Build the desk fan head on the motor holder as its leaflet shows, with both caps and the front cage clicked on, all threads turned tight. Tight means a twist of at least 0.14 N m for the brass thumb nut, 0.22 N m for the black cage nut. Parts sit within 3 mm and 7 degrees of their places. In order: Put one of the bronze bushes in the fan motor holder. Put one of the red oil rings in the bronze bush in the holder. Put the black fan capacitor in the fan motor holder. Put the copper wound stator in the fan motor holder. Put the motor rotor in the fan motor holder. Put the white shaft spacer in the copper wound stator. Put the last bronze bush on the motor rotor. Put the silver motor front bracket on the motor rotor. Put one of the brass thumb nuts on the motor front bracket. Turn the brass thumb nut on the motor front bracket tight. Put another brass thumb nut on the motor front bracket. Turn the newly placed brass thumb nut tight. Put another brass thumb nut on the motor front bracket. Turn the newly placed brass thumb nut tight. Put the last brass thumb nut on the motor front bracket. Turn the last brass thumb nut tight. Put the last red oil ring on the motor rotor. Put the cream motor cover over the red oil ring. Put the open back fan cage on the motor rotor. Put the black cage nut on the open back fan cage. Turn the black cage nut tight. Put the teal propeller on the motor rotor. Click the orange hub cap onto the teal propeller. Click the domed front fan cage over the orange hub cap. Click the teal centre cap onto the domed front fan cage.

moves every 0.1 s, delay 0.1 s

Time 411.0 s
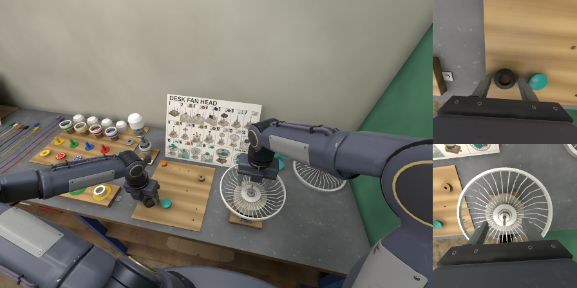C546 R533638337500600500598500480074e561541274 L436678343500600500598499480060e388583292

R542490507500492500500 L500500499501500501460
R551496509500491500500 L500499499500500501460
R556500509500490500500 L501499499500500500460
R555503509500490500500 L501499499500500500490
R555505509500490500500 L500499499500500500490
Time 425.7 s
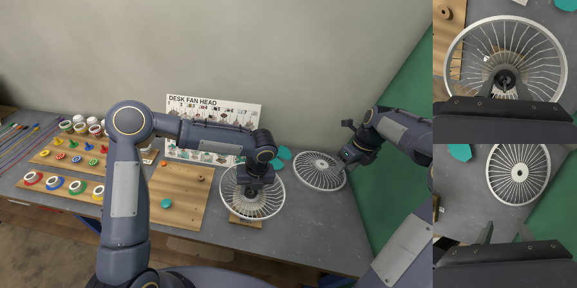C546 R615641353500600500595500532052e590554284 L532650337500600501600500493046e456571331

L499499499500557500500e497517511
L499499499500557501500
L499499499500556500500e499517509
L499499499500556500500
L499499499500556500500e499516508
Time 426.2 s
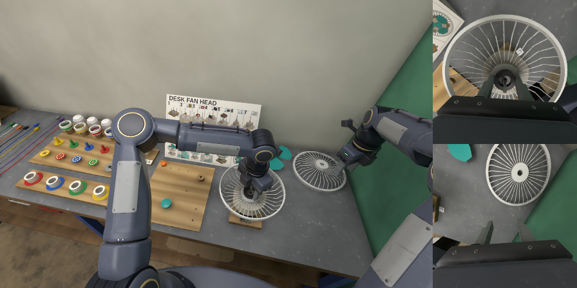C546 R615641353500600500595500532052e590554284 L532650337500600500543500410046e454579336

L499499499500556500500
L499499499500557500500e500517508
L499499499500557500500
L499499499500558500500e500517507
L499499499500558500500
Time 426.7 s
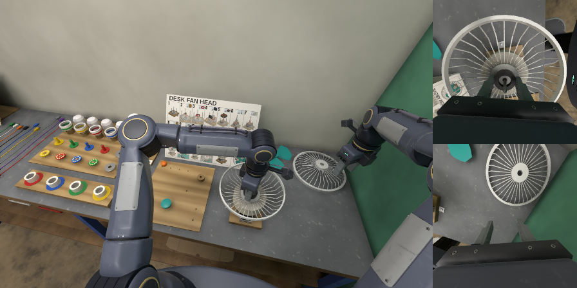C546 R615641353500600500595500532052e590554284 L532650337500600500445500417046e454587340

L499499499500556500500e501514505
L499499499500557500500
L499499499500557500500e501513504
L499499499500556500500
L499499499500557500500e501514504
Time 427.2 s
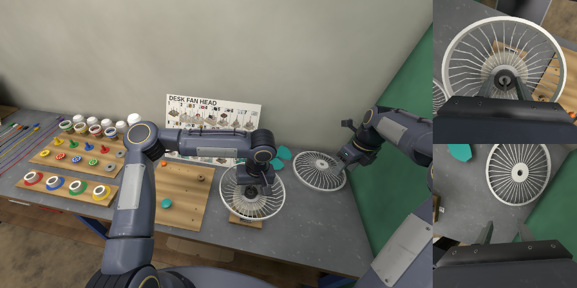C546 R615641353500600500595500532052e590554284 L532650337500600500400500505046e454594342

L499499499500558500500
L499499499500556500500e503511503
L499499499500552500510
L499499499500533500508e501508502
hold
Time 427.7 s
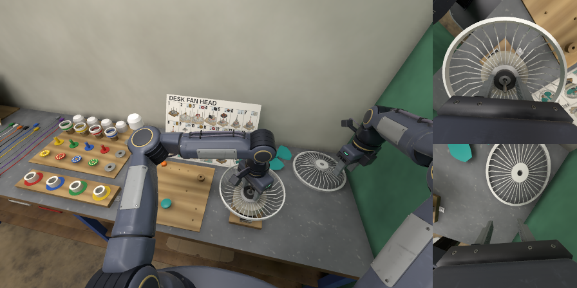C546 R615641353500600500595500532052e590554284 L532650337500600500450500586046e455600344

L500499499500502500500
hold
hold
L499500499500496500500
L499500499500477500500
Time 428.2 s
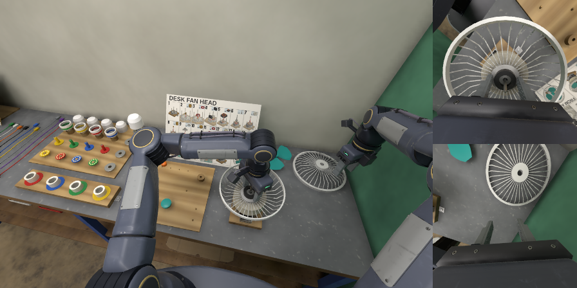C546 R615641353500600500595500532052e590554284 L532650337500600500454500589054e455601344

L499499499500456500500e498492498
L499499499501445500500
L499499499501444500500e498491498
L499499500500443499500
L499500500500443499500e498490497
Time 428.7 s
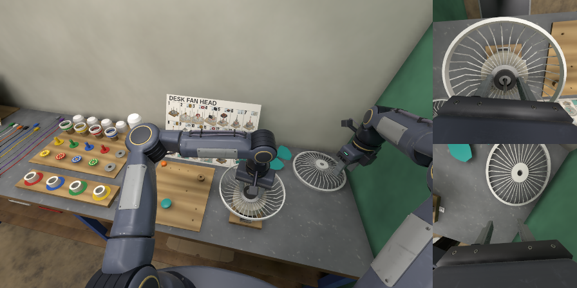C546 R615641353500600500595500532052e590554284 L532650337500600500403500524054e455597343

L499499499500444500500
L500499499500443500500e501489496
L499499499500443500500
L499500499500443500500e500489496
L499499499500443500500
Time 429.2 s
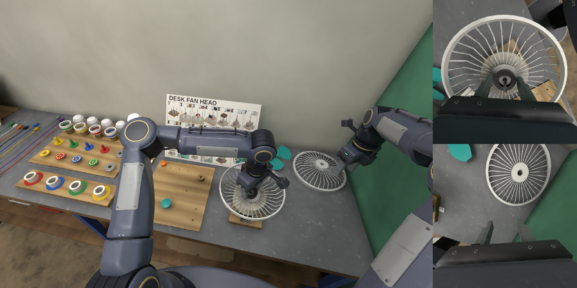C546 R615641353500600500595500532052e590554284 L532650337500600500430500428054e454590341

L499499499500443500500e501488495
L499499499500443500500
L499499499500445500500e501487494
L500499499500444499500
L499499499500443499500e501487493
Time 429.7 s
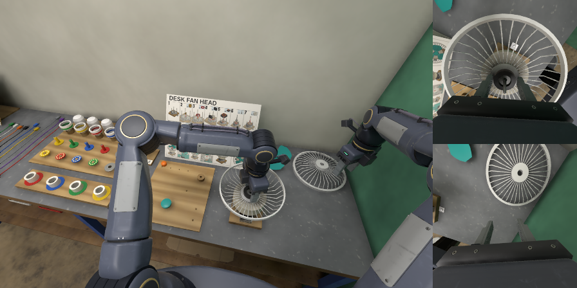C546 R615641353500600500595500532052e590554284 L532650337500600500527500404054e454583338

L499499499500444500500
L499499499500444500500e503486493
L499499500500443500500
L499500499500444500500e504487492
L500499499500443500500
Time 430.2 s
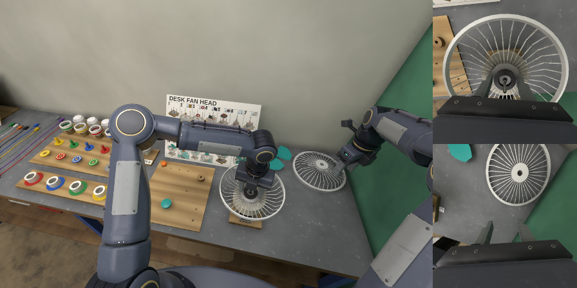C546 R615642353500600500595500532052e590554284 L532651337500600500597500475054e456575334

L499499499500444500500e504487491
L499499500500443499500
L499500499500444499500e504487490
L499499499500443500500
L499499499500447500500e506489490
